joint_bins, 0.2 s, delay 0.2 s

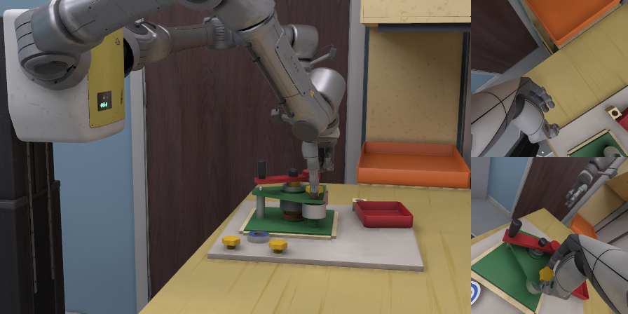R joints 105 47 -133 97 6 26 74, 594 -60 111, 1 2 -100, -4 100 2, 16, tips 15 26 134, 17 68 135, 7 48 73, -11 44 64. L joints 64 83 -59 125 99 -80 146, 544 290 189, 0 -71 -70, 0 -70 71, 34, tips 15 -26 134, 26 -76 136, 7 -75 135, -11 -43 72. Torso joints 744. Base. Camera 675 -1395 411, -18 97 -18, 98 18 0

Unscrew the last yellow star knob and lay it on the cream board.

122 104 136 85 99 196 78 0 128 128 128 128 128 128 128 128 126 128 128 127 128 128 128 128 128 128 128 84 128 128 128 128 128 128 128 128 128 128 128 128 129 128 128 128
